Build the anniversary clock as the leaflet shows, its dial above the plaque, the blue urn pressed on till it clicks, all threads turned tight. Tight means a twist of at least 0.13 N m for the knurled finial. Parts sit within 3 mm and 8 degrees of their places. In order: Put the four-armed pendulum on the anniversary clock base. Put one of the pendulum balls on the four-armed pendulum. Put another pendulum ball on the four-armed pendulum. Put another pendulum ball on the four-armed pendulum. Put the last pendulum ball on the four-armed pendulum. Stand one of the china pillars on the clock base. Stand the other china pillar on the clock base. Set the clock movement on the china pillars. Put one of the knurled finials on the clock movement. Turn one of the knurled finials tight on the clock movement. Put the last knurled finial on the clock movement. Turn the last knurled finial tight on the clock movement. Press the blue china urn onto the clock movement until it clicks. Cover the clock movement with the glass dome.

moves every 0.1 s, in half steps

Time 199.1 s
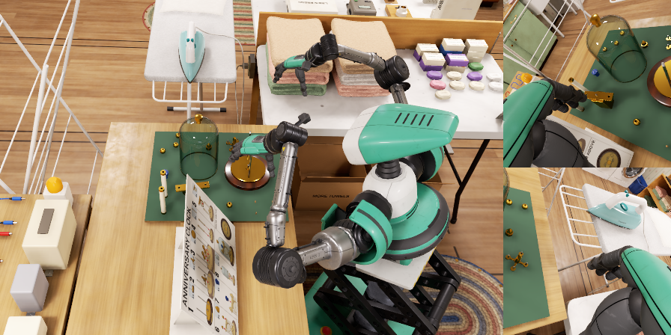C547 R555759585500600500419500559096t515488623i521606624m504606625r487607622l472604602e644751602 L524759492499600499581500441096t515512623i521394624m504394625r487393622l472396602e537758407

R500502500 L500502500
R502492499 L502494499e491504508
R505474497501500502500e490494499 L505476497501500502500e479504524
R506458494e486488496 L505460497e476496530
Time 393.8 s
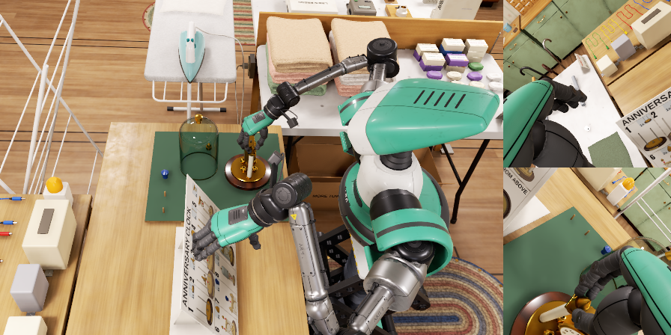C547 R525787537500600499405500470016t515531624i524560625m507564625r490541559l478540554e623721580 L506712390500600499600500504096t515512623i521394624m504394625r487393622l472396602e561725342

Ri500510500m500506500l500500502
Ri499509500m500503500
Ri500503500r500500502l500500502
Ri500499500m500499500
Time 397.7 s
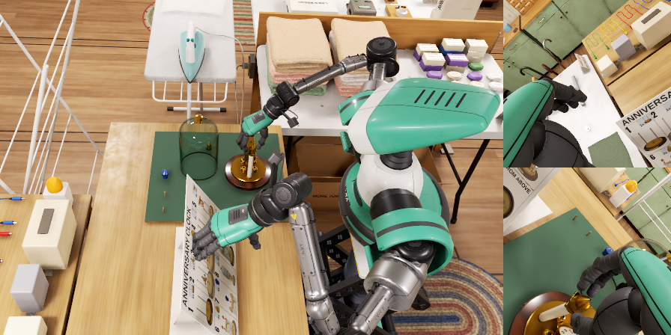C547 R525787537500600500407500464027t515526624i524568626m507568625r490540566l478539559e623720580 L506712390500600499600500504096t515512623i521394624m504394625r487393622l472396602e561725342

R502504503500436500500
R501502502500424500500t500505500i500494500m500496501e471518508
R500500503500414500500t500506500
R501502502498416501500t500506500i500494500m500495500
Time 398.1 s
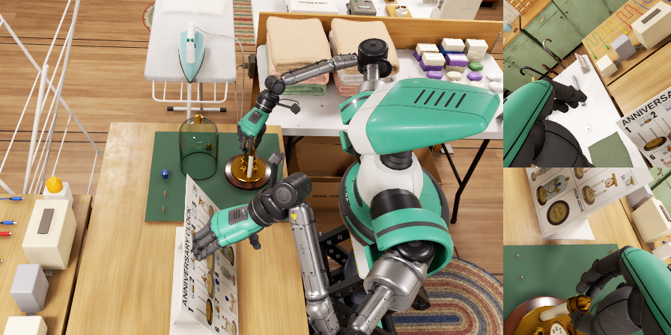C547 R525788537500600500436500423021t515529625i524564626m507565626r490540566l478539559e617723582 L506712390500600499600500504096t515512623i521394624m504394625r487393622l472396602e561725342

R500500500498448501500t500505500i500494500m500494500
Rt500501500i500494500m500494500
R501502502500498500500i500494500m500497500
R502504503500506500500t500506498i500497499m499497498
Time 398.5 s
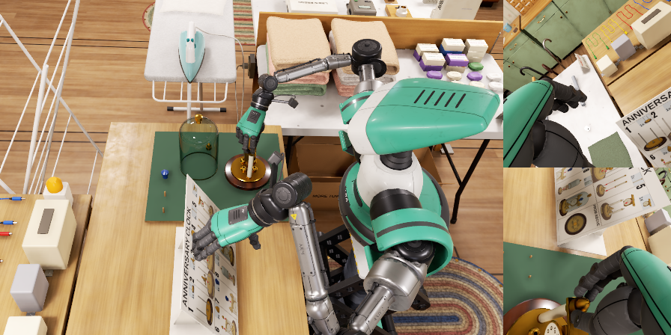C547 R525787537500600500455500411015t515530625i524559626m507561626r490540566l478539559e612724583 L506712390500600499600500504096t515512623i521394624m504394625r487393622l472396602e561725342

R502504503500532500500t501514496i499496498m499495497r500501498l501500498
R502504503500558500500t501520494i498493497m499492496r500500497
R502502503500570500500t502520494i498492497l501500497e545486490
R502502503500572500500m500491497r500500497
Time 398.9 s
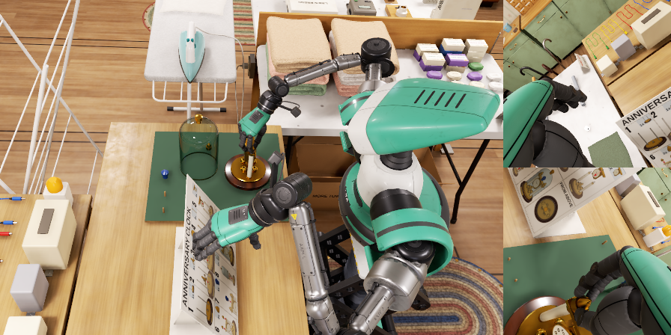C547 R525787537500600500422500437011t512534624i524558625m506561625r490540563l479540557e619722581 L506712390500600499600500504096t515512623i521394624m504394625r487393622l472396602e561725342

R502504503500572500500t506517494m500490496r500500497l501500498
R501504504500566500500t507511497i499495498m500492497r500500497l500500498
R499506506498540501500t508509497r500500497l500500498
R501506504t508506499i499499500m499494498r500501498l500501498
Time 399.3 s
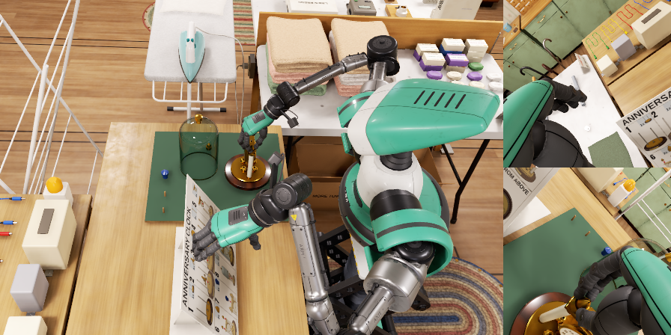C547 R525787536499600499405499469009t511534624i524555624m506561625r490540560l479540554e623718580 L506712390500600499600500504096t515512623i521394624m504394625r487393622l472396602e561725342

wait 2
Rt502505499m500496499r500501501l500500501
Rt499501500m500499500r500500501
Rt498499500i500501500m500501500r500499500l500499500
Rt498498500i501502500m500502500
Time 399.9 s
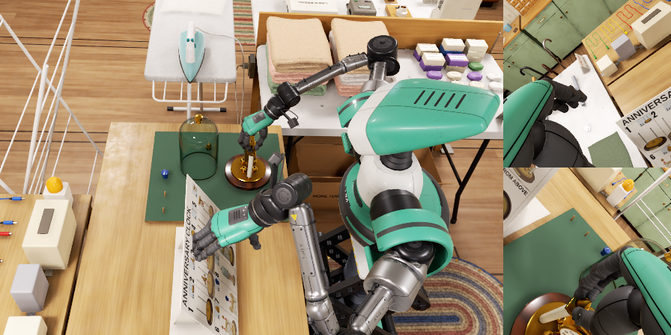C547 R525787536499600499405499470011t515533625i523555625m506562626r491540560l478540554e623718580 L506712390500600499600500504096t515512623i521394624m504394625r487393622l472396602e561725342

Rt498498500i501503500m500502500r500500499
Rt499497500i500504500m500503500
Rt500494500i501511501m500506500r500500501l500500501
Rt501493499i501514501m500507499r500500502l500500503
Rt501496500i500513501m500503500
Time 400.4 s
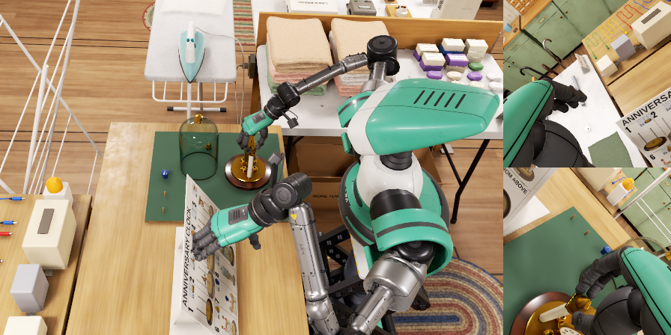C547 R525787537499600499405499470024t514527624i524565625m506568626r491540560l478540555e623718580 L506712390500600499600500504096t515512623i521394624m504394625r487393622l472396602e561725342

Ri499504500r500500502l500500503
Ri499499500r500500502
Rl500500502
R501502502500494500500r500500502
